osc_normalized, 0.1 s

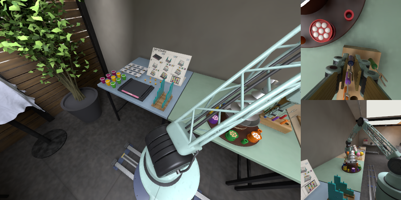R -486 -650 854, 0 0 -100, -11 -99 0, 11. Base. Camera 21 141 1443, 35 -59 -73, -86 -51 0

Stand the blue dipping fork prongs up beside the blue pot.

[-0.001, -0.001, 0.048, 0.000, 0.000, 0.000, 1.00, 0.000, 0.000, 0.000]
